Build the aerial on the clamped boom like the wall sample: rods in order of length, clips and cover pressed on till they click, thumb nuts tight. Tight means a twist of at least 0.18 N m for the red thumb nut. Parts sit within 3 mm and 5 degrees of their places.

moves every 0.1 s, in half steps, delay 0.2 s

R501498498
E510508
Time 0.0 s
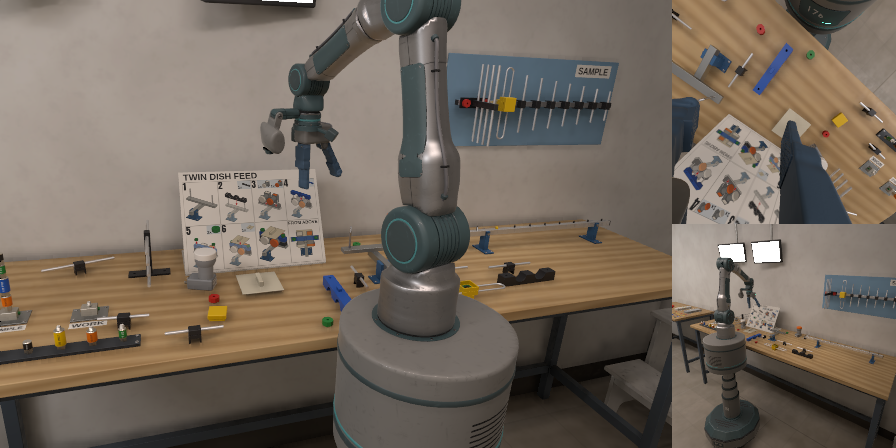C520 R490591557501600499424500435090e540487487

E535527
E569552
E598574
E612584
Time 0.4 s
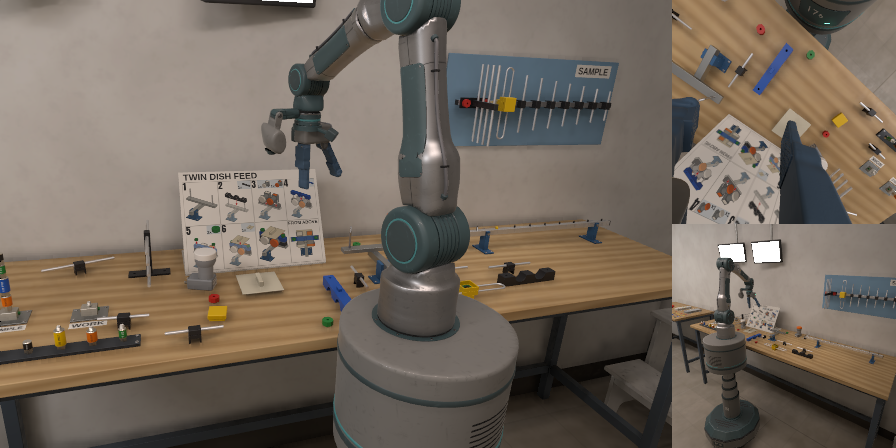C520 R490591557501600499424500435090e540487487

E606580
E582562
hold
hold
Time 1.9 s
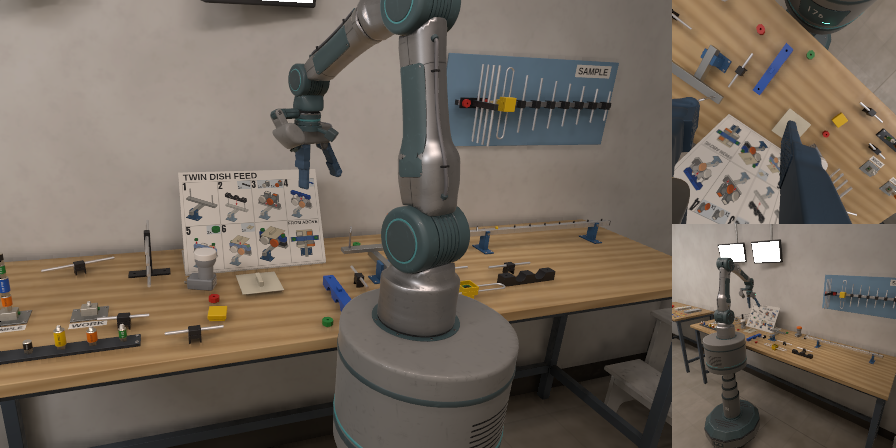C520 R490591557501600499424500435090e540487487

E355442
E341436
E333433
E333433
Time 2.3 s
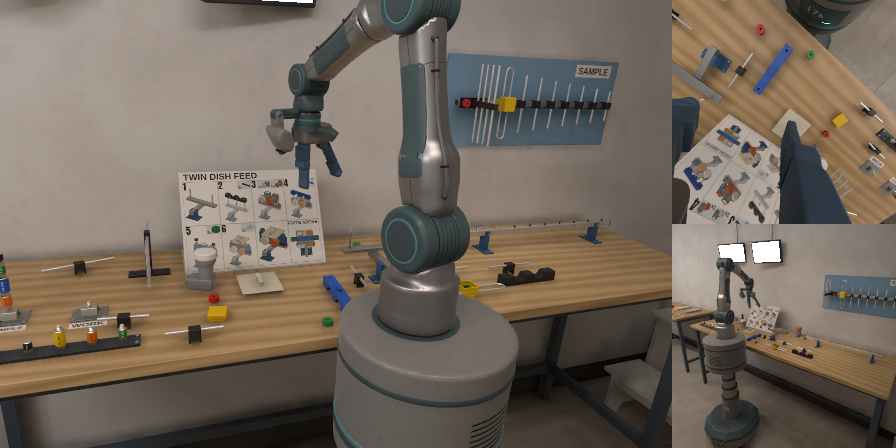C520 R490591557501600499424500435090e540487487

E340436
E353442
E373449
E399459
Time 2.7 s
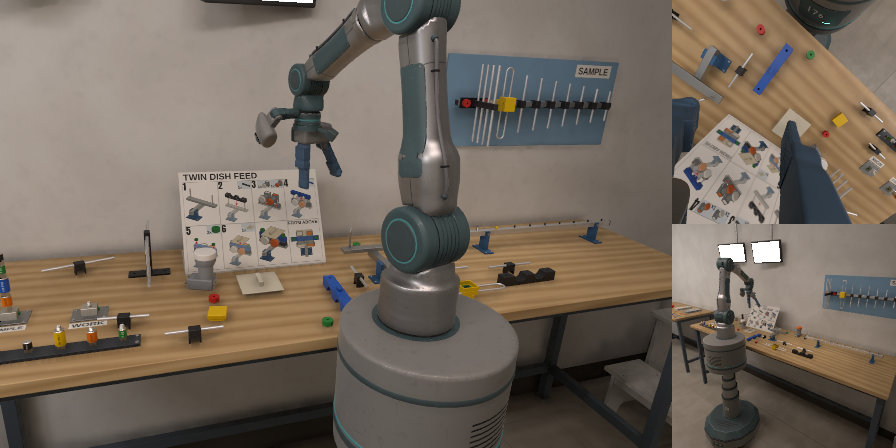C520 R490591557501600499424500435090e540487487

E428471
hold
hold
hold
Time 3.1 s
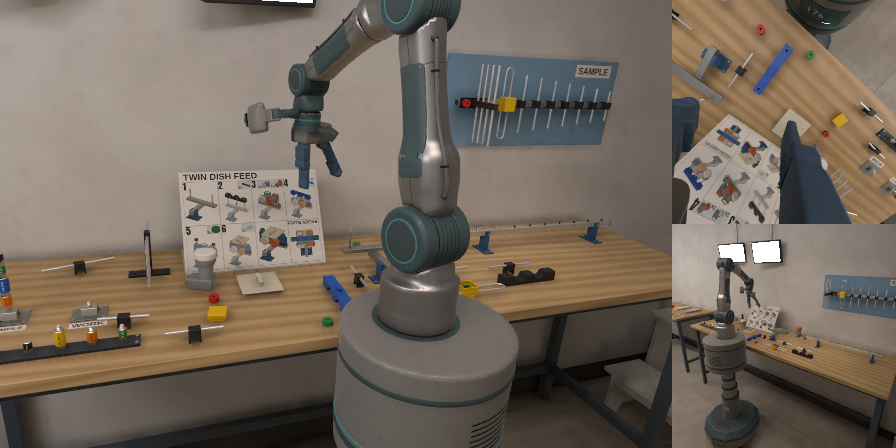C520 R490591557501600499424500435090e540487487

hold
hold
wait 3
R501508498e499510502
R501522498e499524502
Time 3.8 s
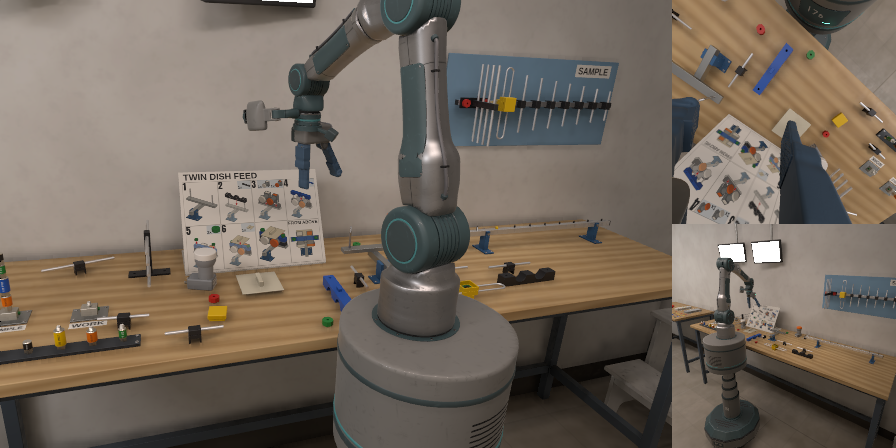C520 R490591557501600499424500435090e540487487

R503536497e499538502
R503546497e497544503
R500552497e496544505
R500544497e496542505
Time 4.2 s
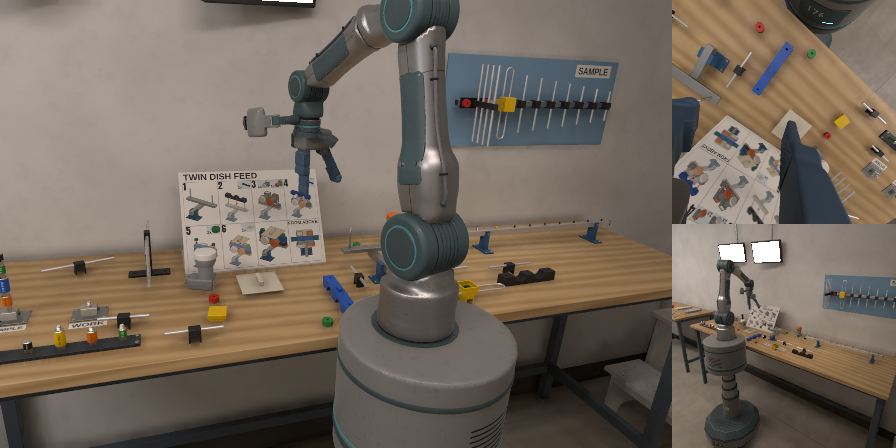C520 R490596557501600499424500435090e540491487

R501536498e499540502
R501534498e500540500
R501538498e499542502
R501538498e499542502
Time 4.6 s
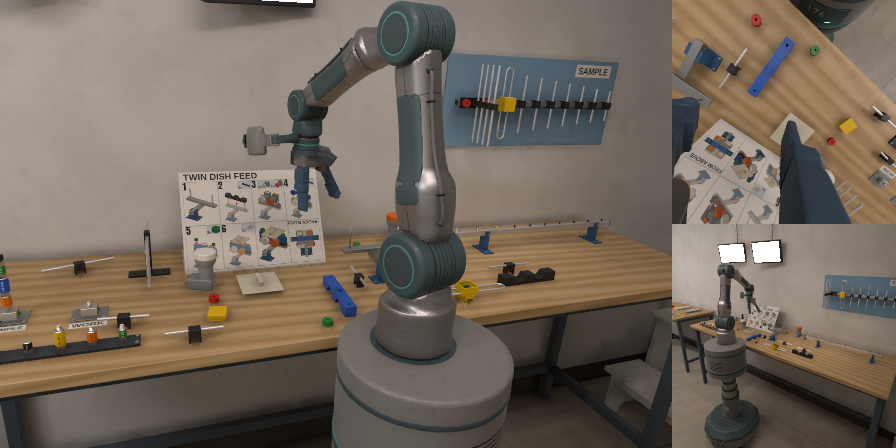C520 R490606557501600499424500435090e539501488

R501534498e500542500
R503522497e503538497
R503508497
hold
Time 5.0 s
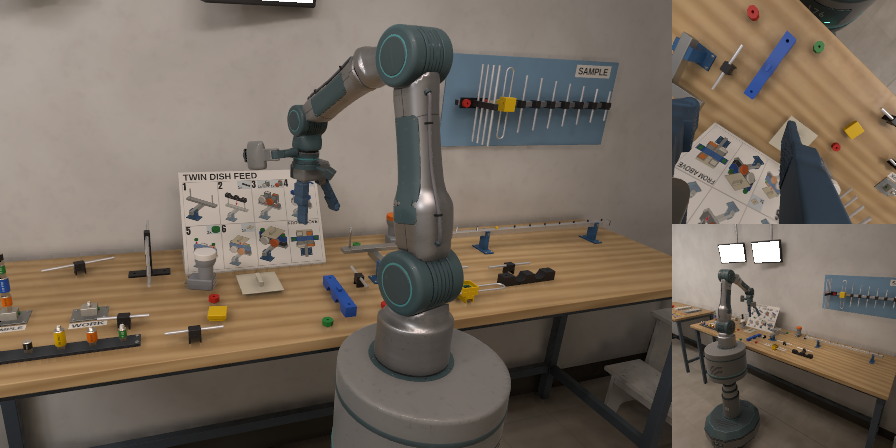C520 R490615557501600499424500435090e540510488

hold
hold
hold
R479498500502502501460
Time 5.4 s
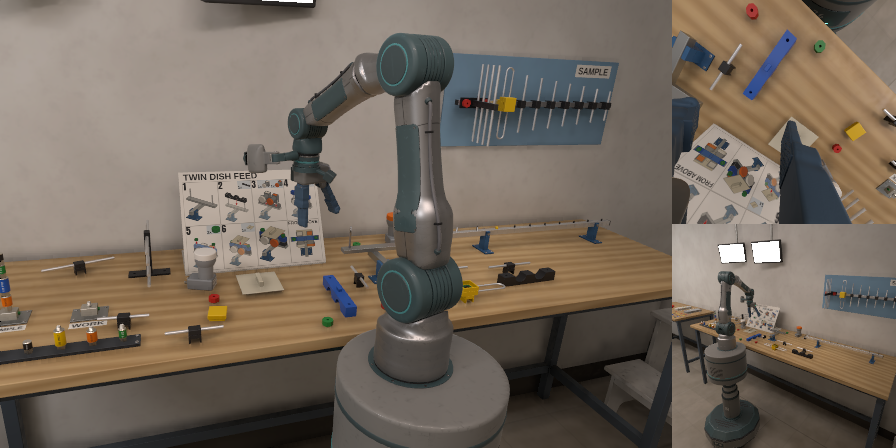C520 R490616557501600499424500435090e540512487

R454498505503502503460
R430498511505504504460
R413498512508506506460
R399498514509508508473
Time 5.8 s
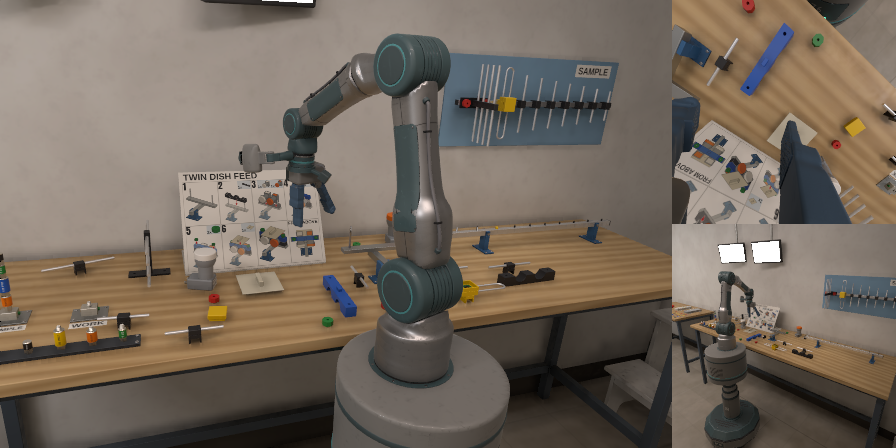C520 R486616558500600500424500435084e538513489

R392498516511510509500
R388498518514510512500
R388498518515512513500
R388498518515512513500
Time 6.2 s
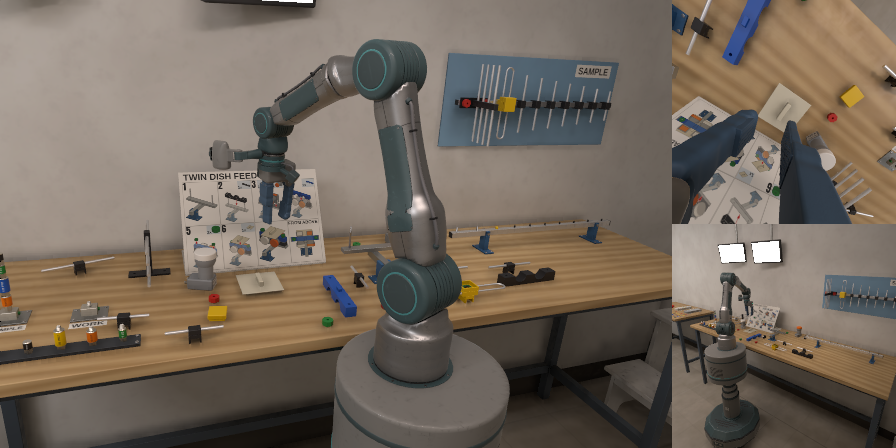C520 R464616562496600507420501440034e528515495

R388498519516512513500
R406498565521514504500
R389498519518514512500
R391500520518512512500
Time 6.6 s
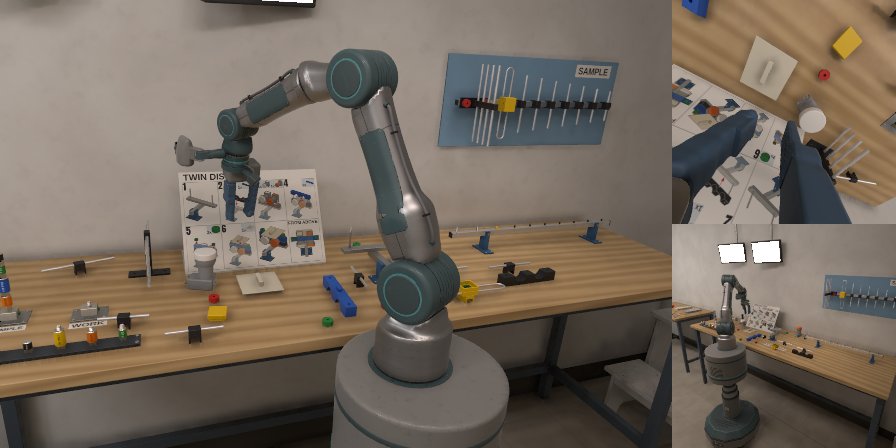C520 R440616566490598518415501448034e516520499

R391502520519512512500
R391502520518512509500
R390504519516512508500
R390508521516510509500
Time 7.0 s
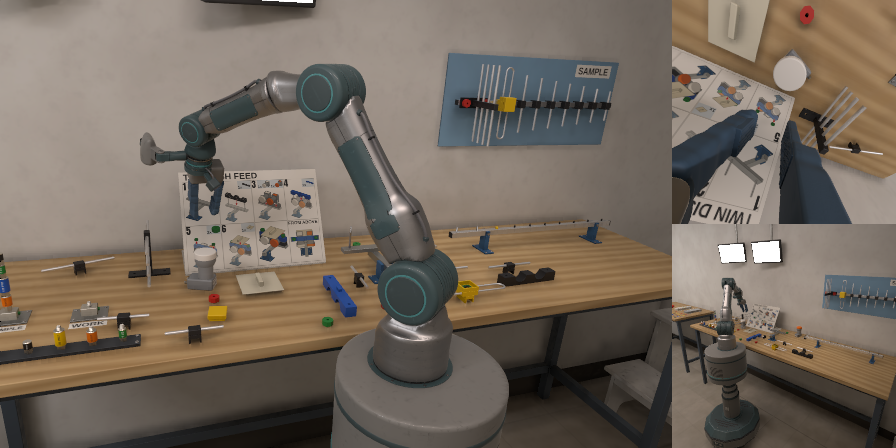C520 R415617571485594532410500457034e502528502

R396510520514508508500
R412512516512506507500
R430514515509506506500
R451514511507504505500
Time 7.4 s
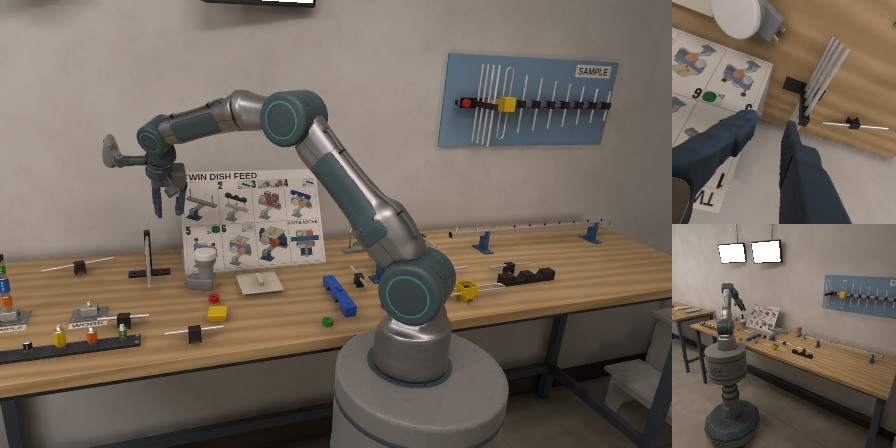C520 R391619575484589542407501464034e485542505

R469512508
R489504502
R500498500502500501500
hold
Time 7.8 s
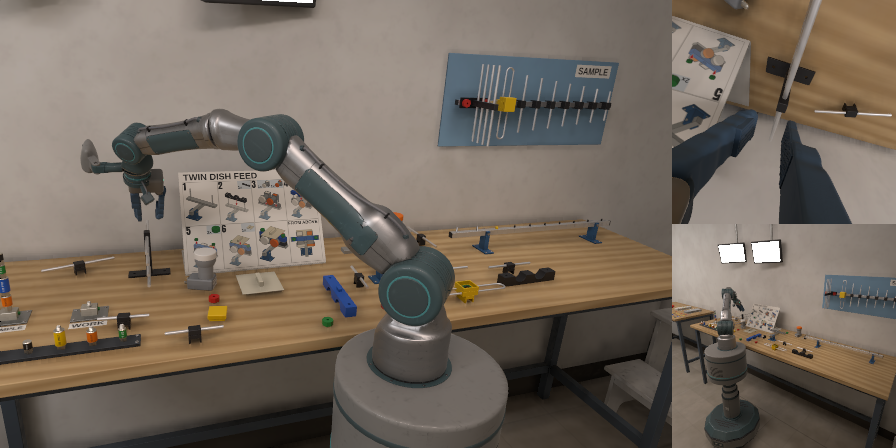C520 R379623578484587547406500467034e475554507

R503498499
hold
hold
R504496499
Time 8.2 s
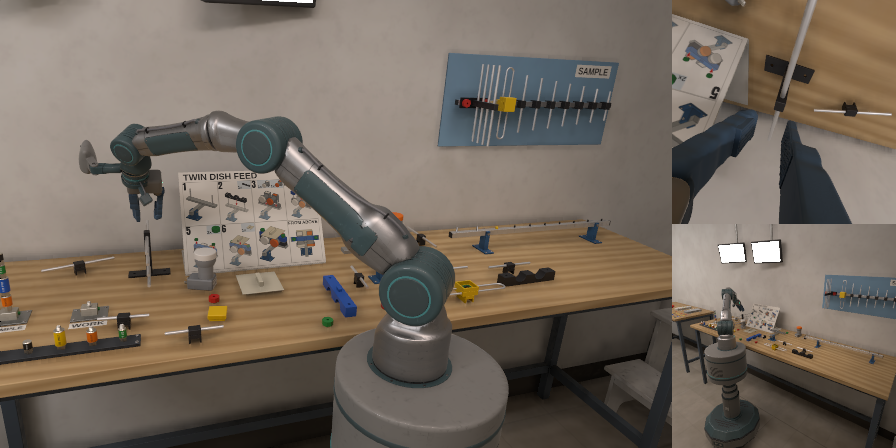C520 R378623578484586548406500467034e474554507

R506494500
hold
hold
hold
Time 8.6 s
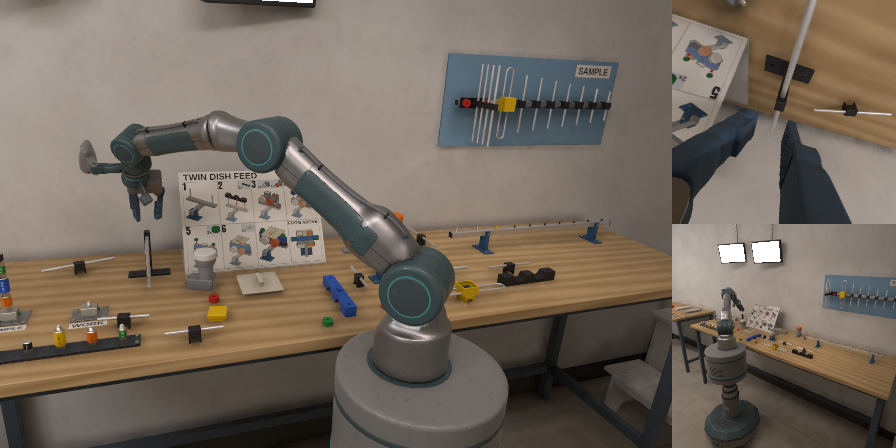C520 R378623578484586548406500467034e475554507

R504516506
R505534510
R504542508
R504538501
R504536499
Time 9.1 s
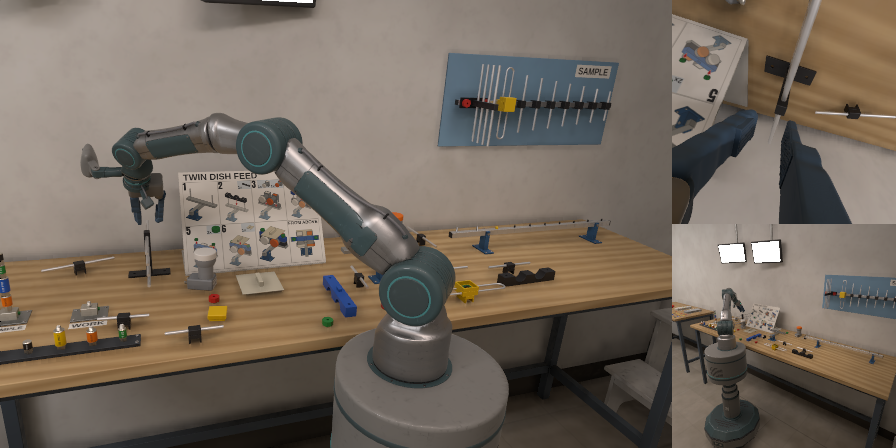C520 R378627579484586548406500467034e474555508

R504534499
R506526500
R508512501
hold
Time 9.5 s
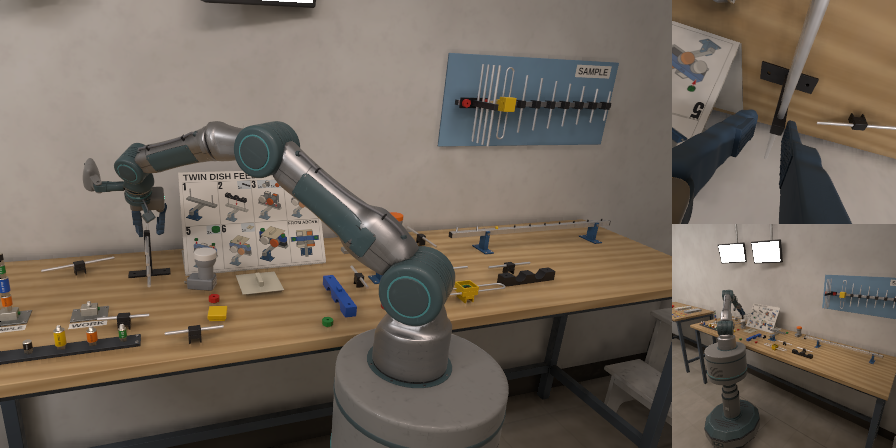C520 R379636579484586548406500467034e473557508

hold
R502498501498500499466
hold
hold
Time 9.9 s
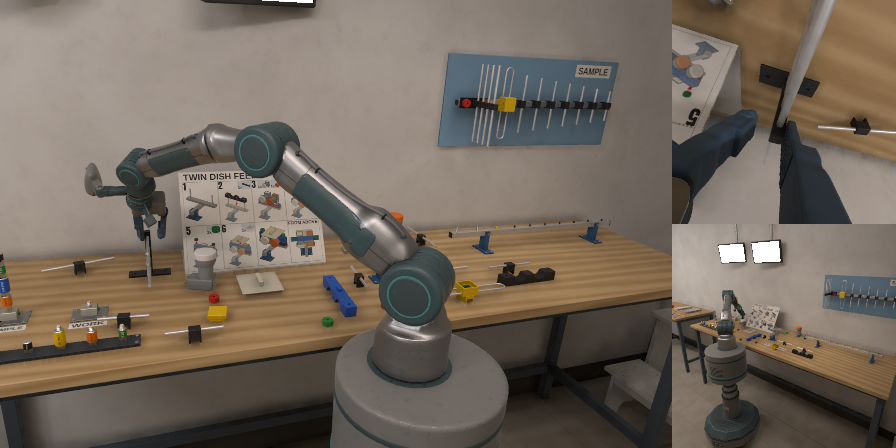C520 R379638579484586548406500467034e473557508

hold
hold
hold
hold
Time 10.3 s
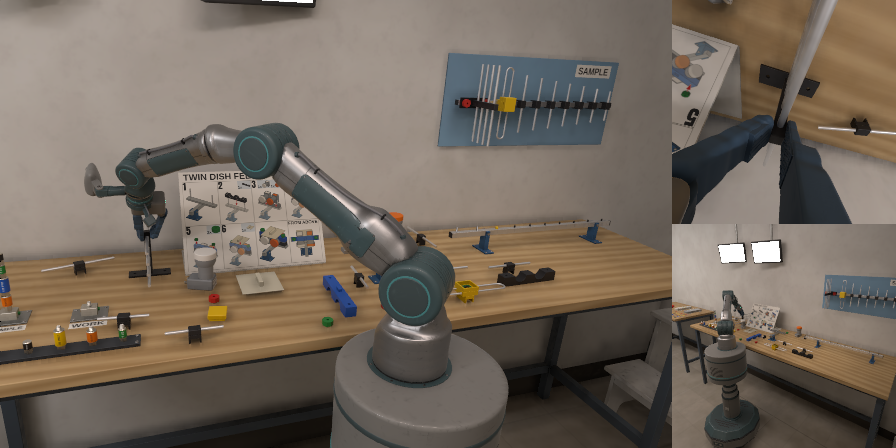C520 R379638580484587547406500467015e473558509

hold
R504474499
R505450498
R505426491
R505412485
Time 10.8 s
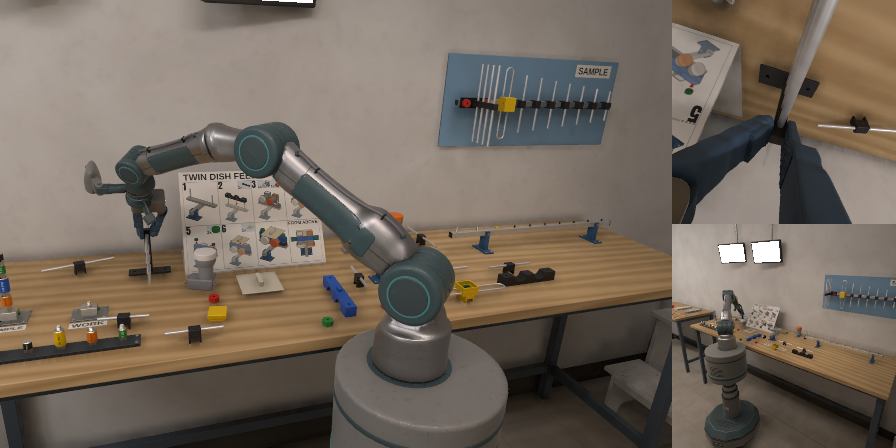C520 R379635580484587547406500467015e473557509

R516402474
R529402466
R548406466
R564414470
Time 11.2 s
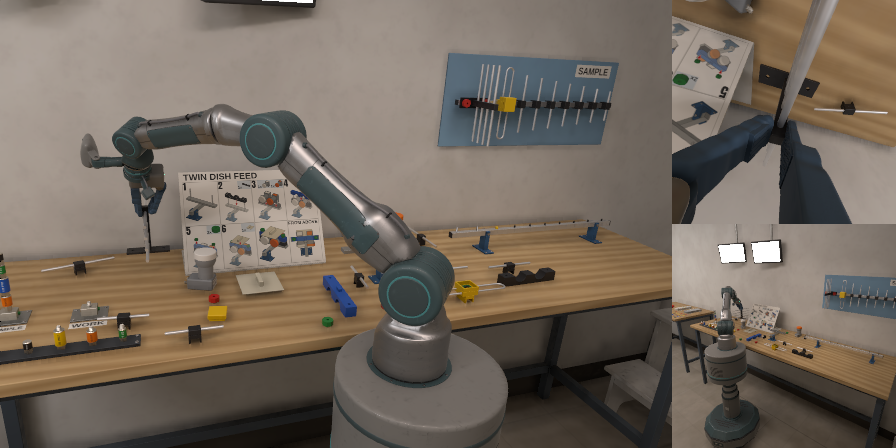C520 R381616575484587547406500467015e477551506

R580426479
R592438483
R600450489
R605458495
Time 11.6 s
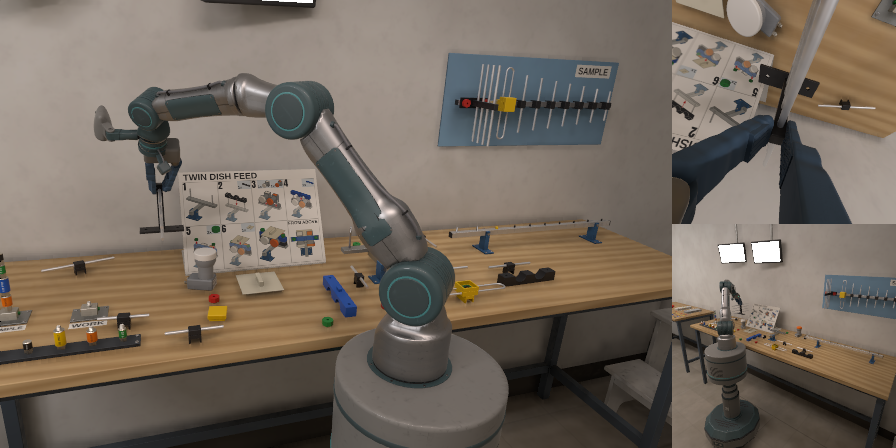C520 R395599570483587547406500467015e490535500

R608468499
R609474501
R610480504
R611484507
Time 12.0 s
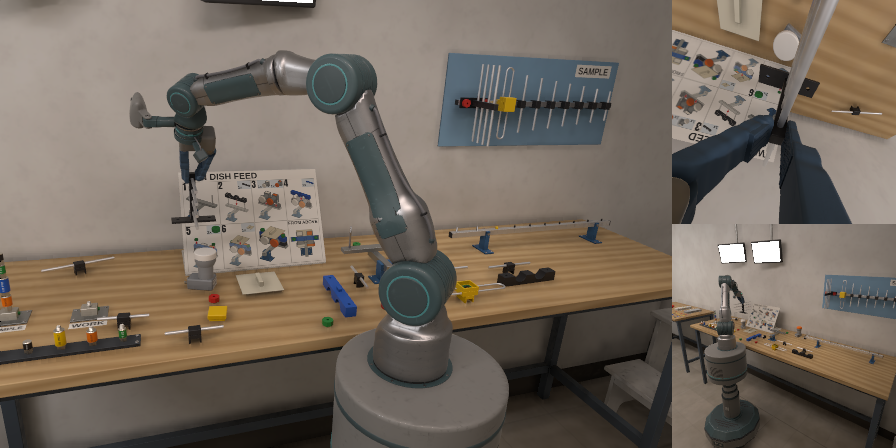C520 R418592568483587547406500467015e509522494

R610488510
R612492511
R611494513
R611496513
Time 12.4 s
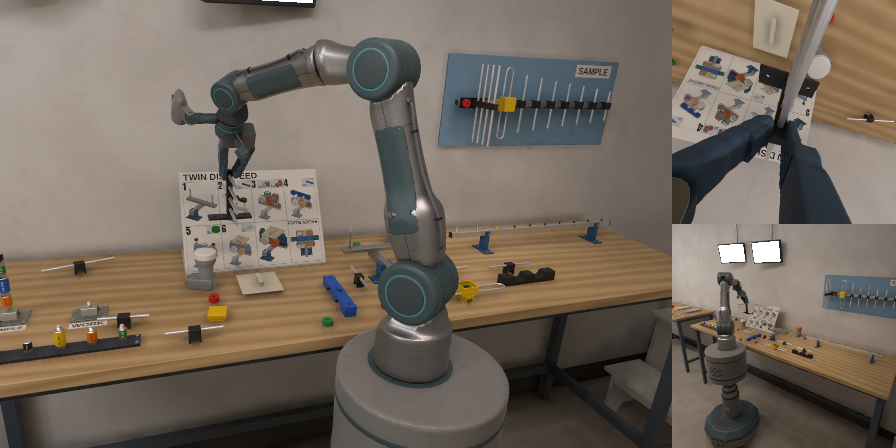C520 R441589570483587547406500467015e527514488

R611500513
R610500515
R609502517
R609504519
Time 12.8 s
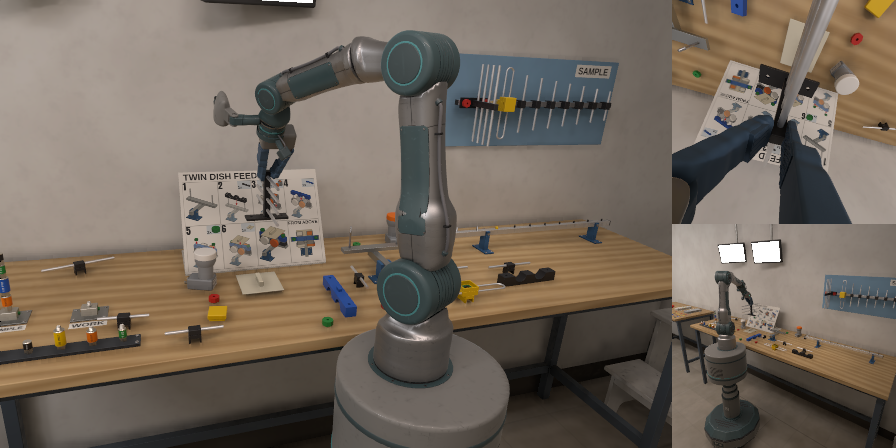C520 R465589573483587547406499467015e542511480

R608506521
R608506521
R608506522
R608508522
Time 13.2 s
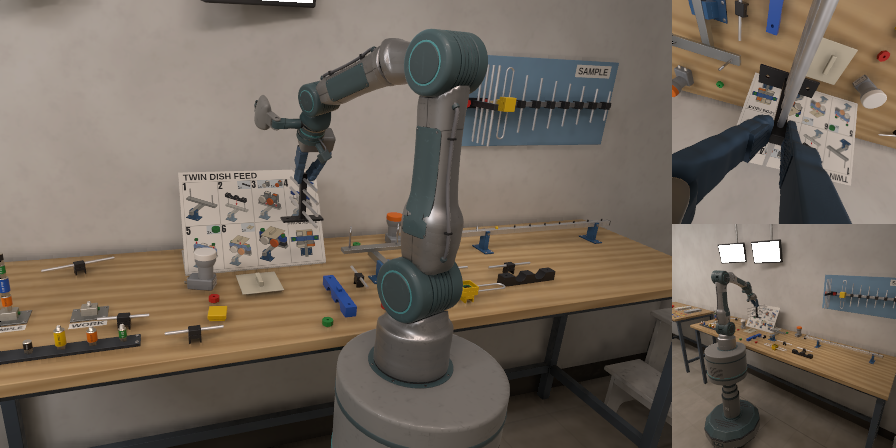C520 R489591577483587546406499467015e551510472

R607510524
R606510526
R605510527
R608512526
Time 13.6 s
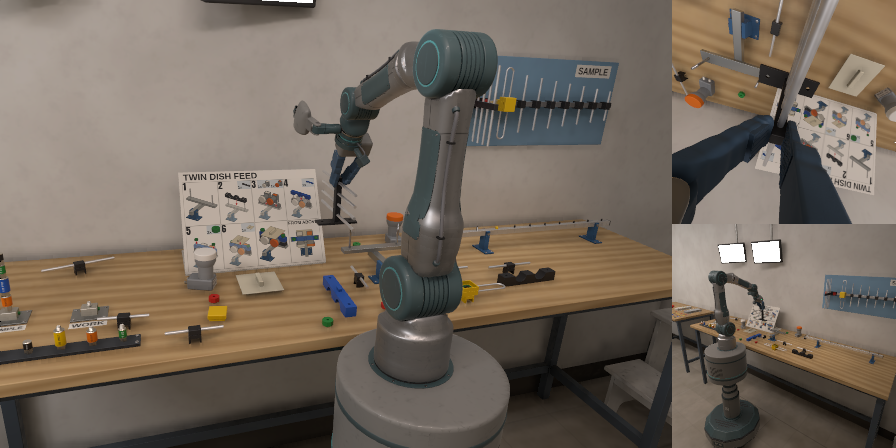C520 R512594582482587546406499467015e553511467

R607512528
R605512529
R604514531
R605514533
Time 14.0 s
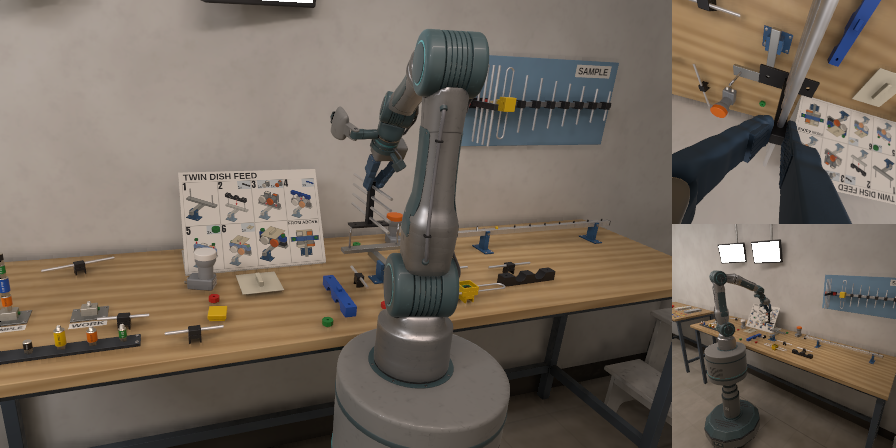C520 R534597588482587546406499467015e551511468

R604514535
R604514535
R602516536
R601516538
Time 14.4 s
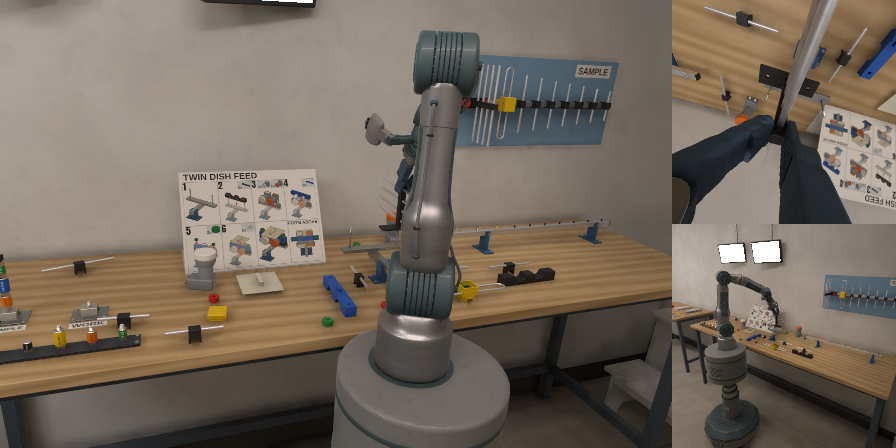C520 R557600596482587546406499467015e551511477

R600514540
R598514541
R596514544
R596514547
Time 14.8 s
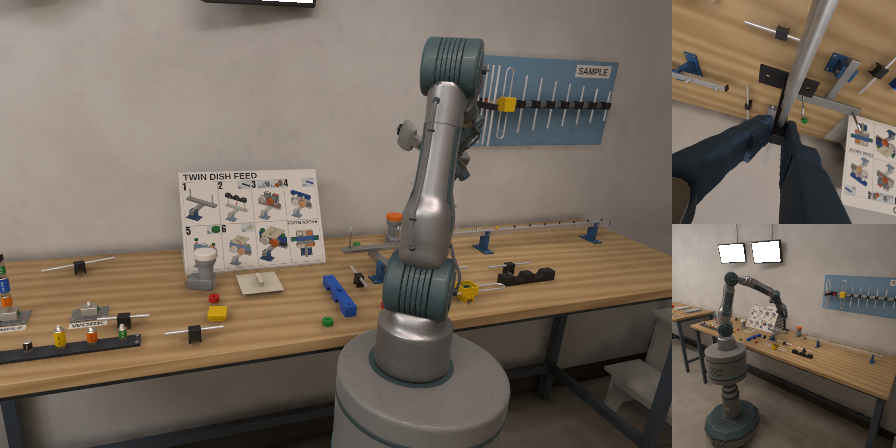C520 R579604605482587546406499467015e557512491

R595514548
R592512550
R591510553
R587510558
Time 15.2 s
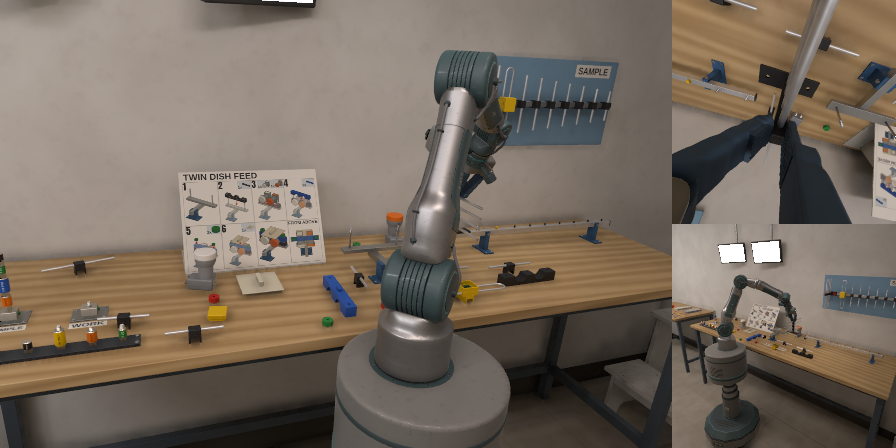C520 R600608615482587546406498467015e568517505

R582508565
R578506568
R564502562
R548500553
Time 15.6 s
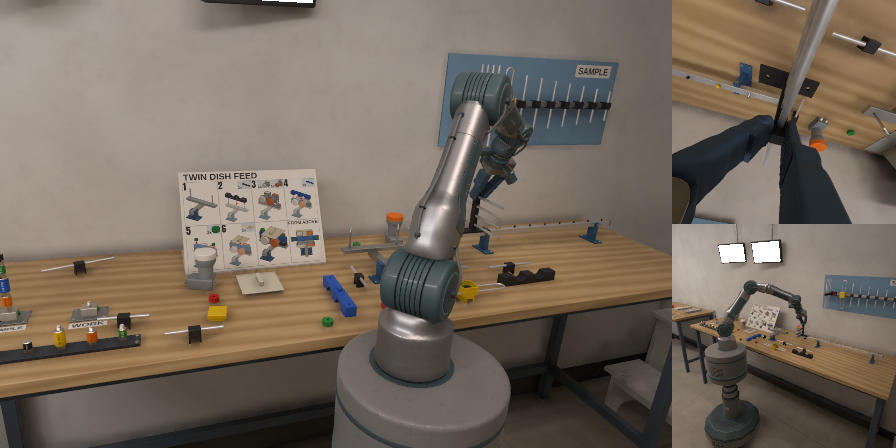C520 R619611629482587546406498467015e580527520

R531496541
R519494527502500501500
R508494512
hold
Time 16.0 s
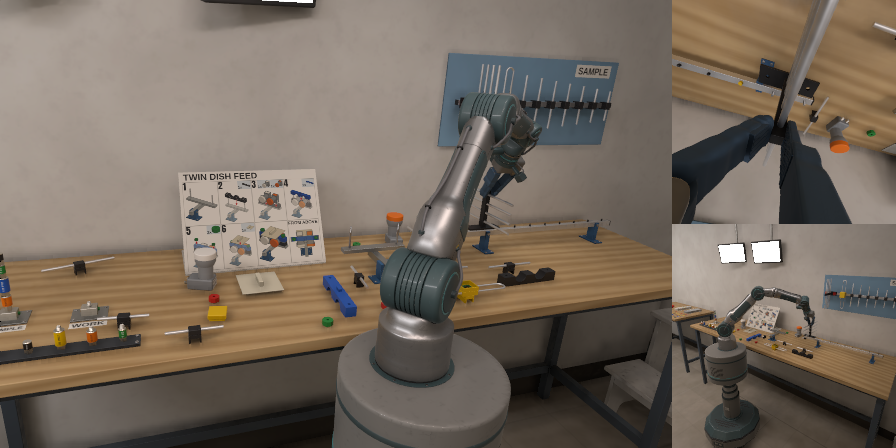C520 R629612641483587546406499467015e588538531

hold
hold
hold
hold
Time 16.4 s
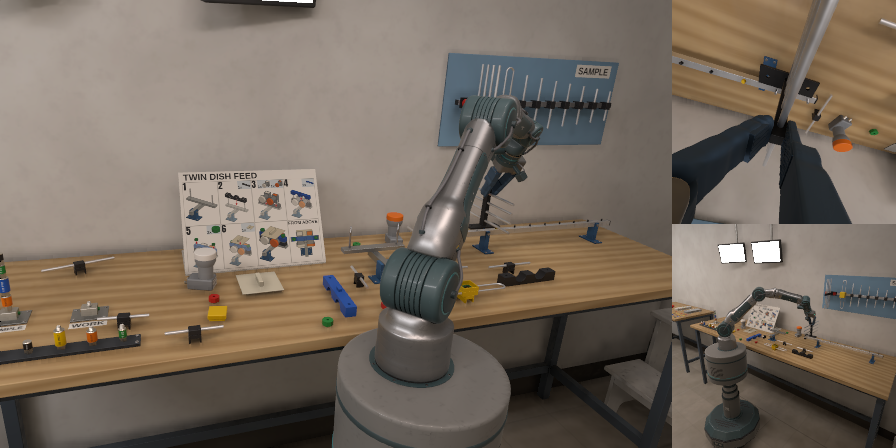C520 R629611642482587546406498467015e589540533

R498496495
hold
R498496495
hold
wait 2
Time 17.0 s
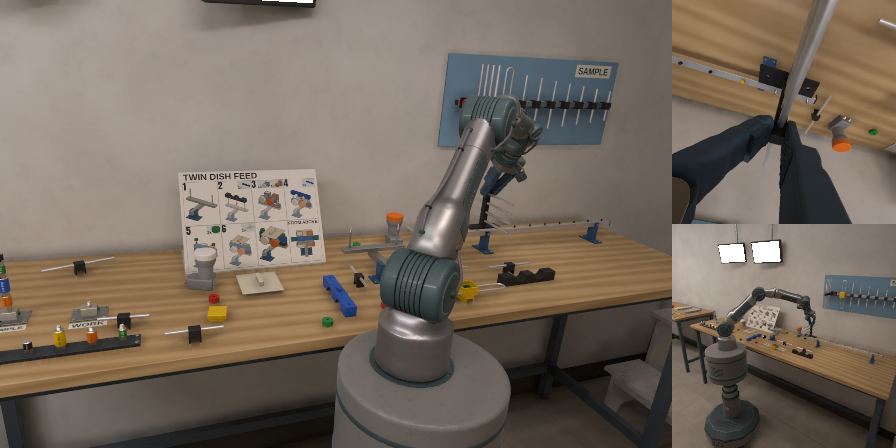C520 R629611641482587546406498467015e589540533

R487498510
R476500523
R471502529501500498500
R471498529
R470498527
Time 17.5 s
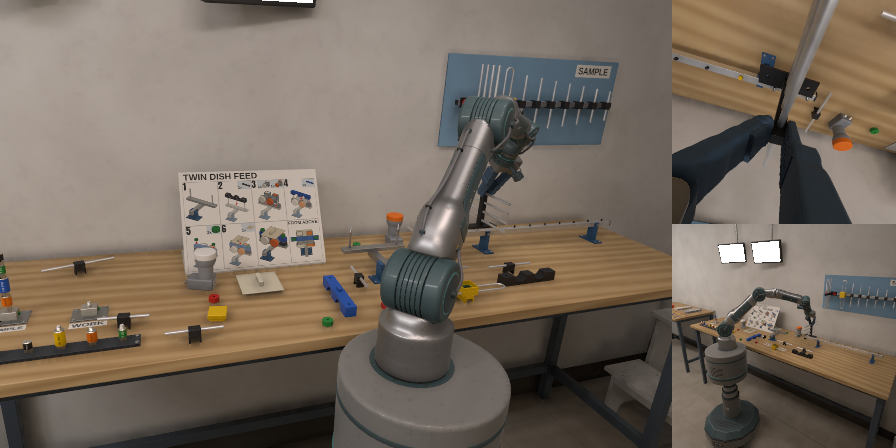C520 R627612644482587546406498467015e588541534

R474502524502500501500
R484506515
R495508502
R500510496
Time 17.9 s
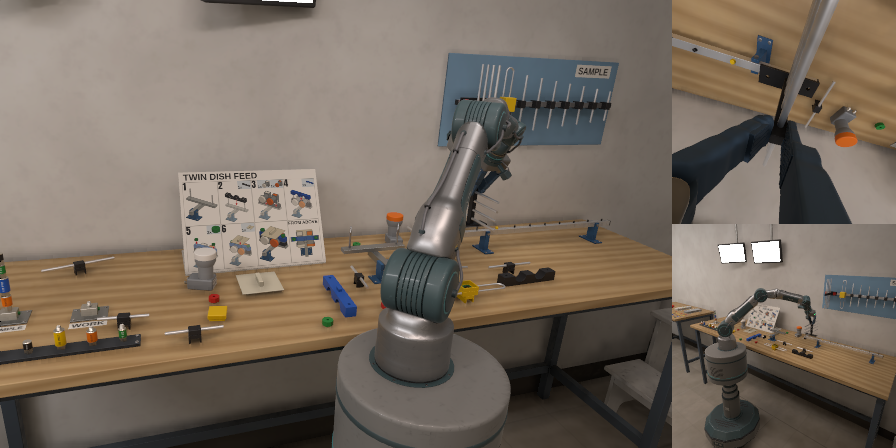C520 R621613651483587546406499467015e586543538

R501512496
R501512496
R500512496
R500510496
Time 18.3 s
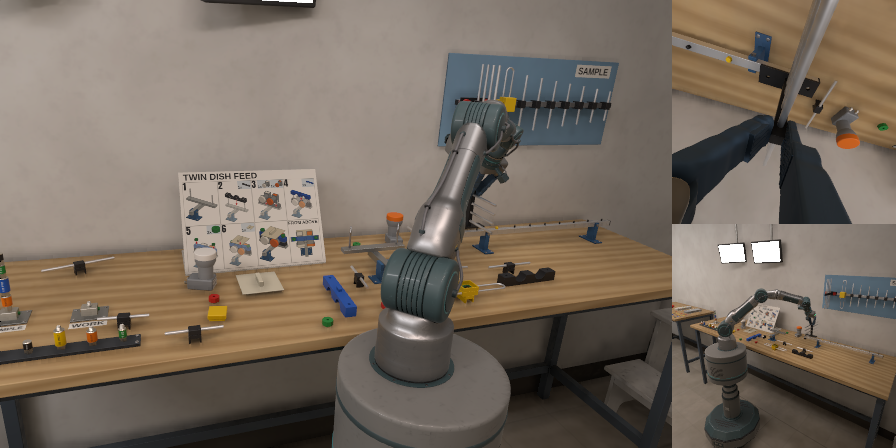C520 R620616652483587547406499467015e586544539

R499510497
R499506497
hold
hold
